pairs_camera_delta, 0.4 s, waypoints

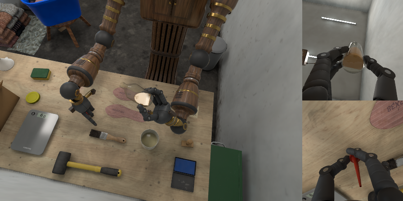R -347 61 950, -1 44 90, 79 56 -26, 19, tips 0 -13 143, 23 -6 143, 0 24 146, -23 85 143. L -24 -5 634, -63 -50 -60, -31 86 -40, 50, tips 0 36 145, 23 -17 146, 0 -31 146, -23 -26 146. Camera 936, 4 -42 -91

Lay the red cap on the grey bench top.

R: position x=-1 y=+7 z=+13 rotation rx=-0.1 ry=+0.0 rz=+0.0 grip=-15 thumb thumb_x=+0 thumb_y=+22 thumb_z=-12 index index_x=+0 index_y=+12 index_z=+6 middle middle_x=+0 middle_y=-37 middle_z=-19 ring ring_x=+0 ring_y=+0 ring_z=+0 | L: position x=-1 y=+0 z=+0 grip=-15 thumb thumb_x=+0 thumb_y=-19 thumb_z=-4 index index_x=+0 index_y=+10 index_z=-4 middle middle_x=+0 middle_y=+9 middle_z=-2 ring ring_x=+0 ring_y=+12 ring_z=-3
